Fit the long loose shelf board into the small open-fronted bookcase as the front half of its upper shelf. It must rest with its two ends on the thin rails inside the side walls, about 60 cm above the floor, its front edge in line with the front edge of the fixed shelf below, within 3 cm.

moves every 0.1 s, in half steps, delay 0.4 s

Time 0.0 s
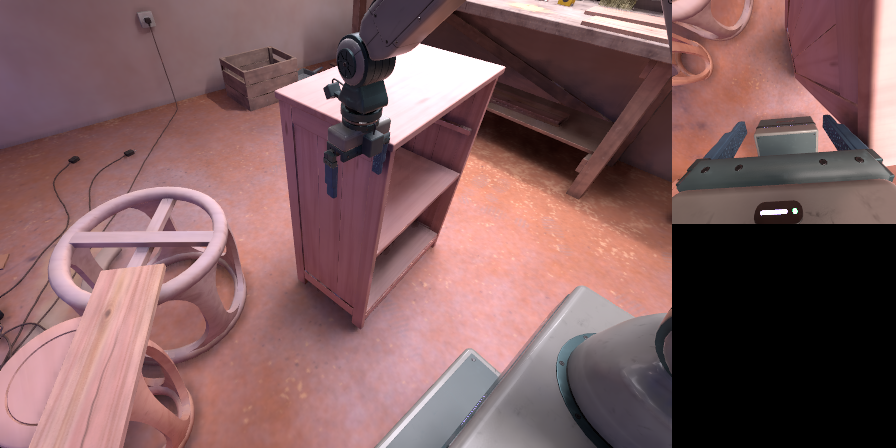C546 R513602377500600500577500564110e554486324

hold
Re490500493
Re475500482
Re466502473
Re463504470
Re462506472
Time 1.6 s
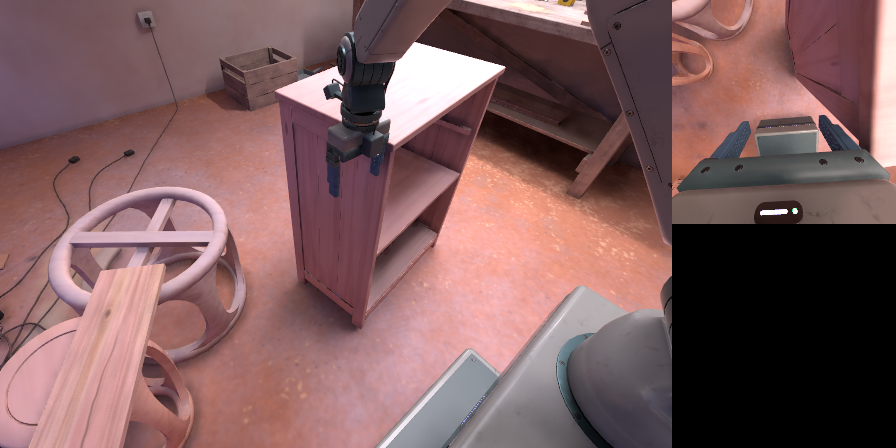C546 R512602376499600500577501564070e534490309

R423542443484508530500e501508522
R421550442483510532500
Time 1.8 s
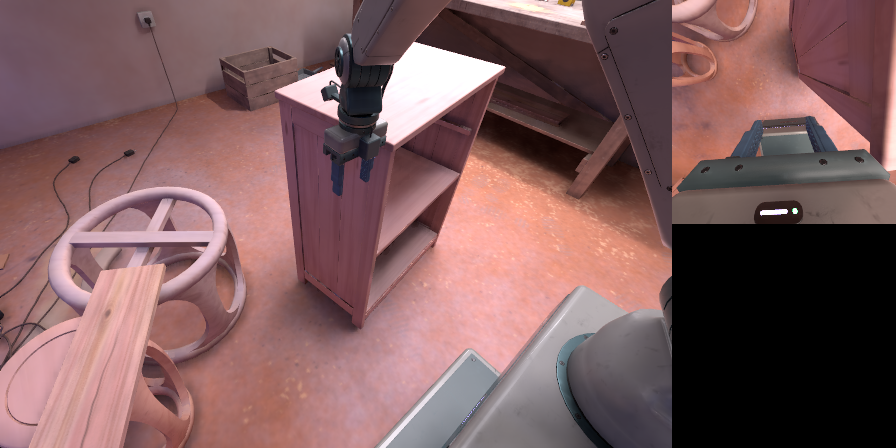C546 R508604373496600498578505563050e534491309

R421556446484510535500
R424558450484510535500
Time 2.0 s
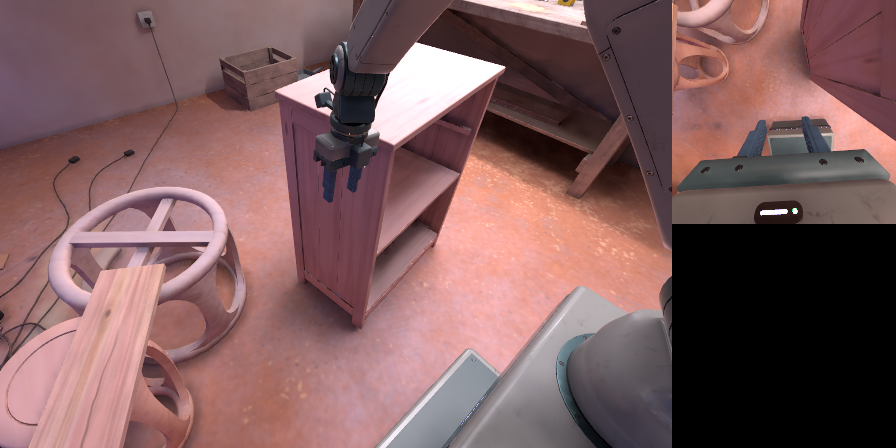C546 R501607368487599494578514561050e534491310

R426558450484510535500
R428558451483510536500e499546564
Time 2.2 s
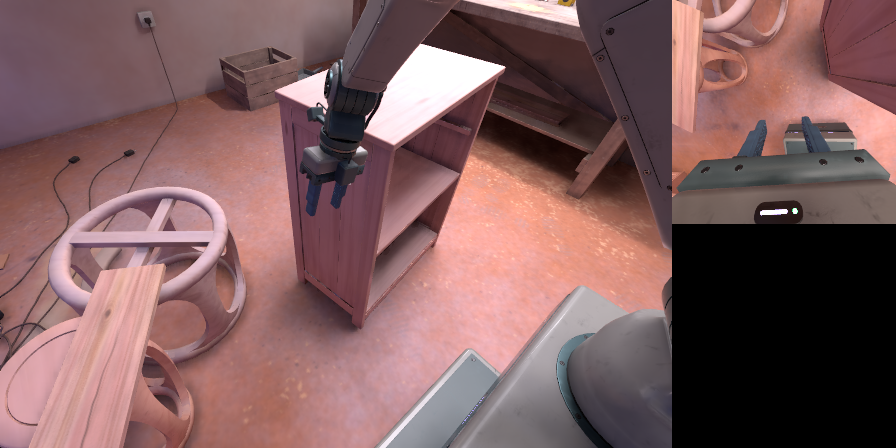C546 R492612362475596489578527557050e533492313

R429558454483510536500
R429558454484510535500
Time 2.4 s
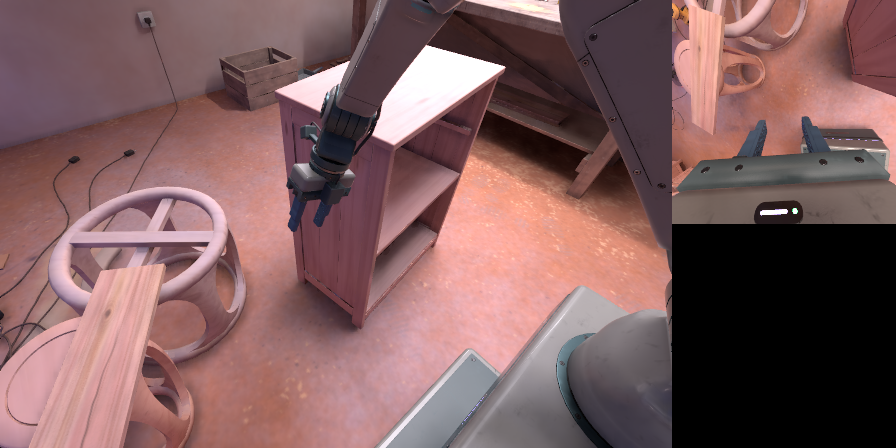C546 R484619357463592485576539552050e534495319

R429558454486510535500
R430556452486510535500
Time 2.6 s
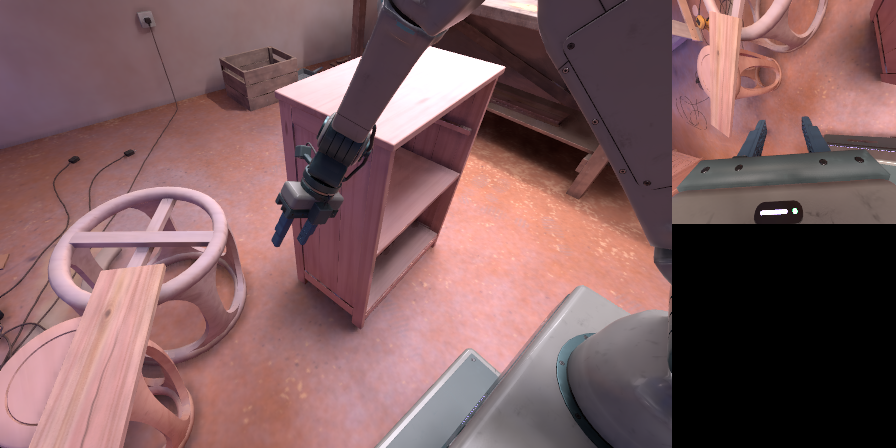C546 R476625351451585481572552546050e533500325

R429556454484510535500
R429556454484510535500
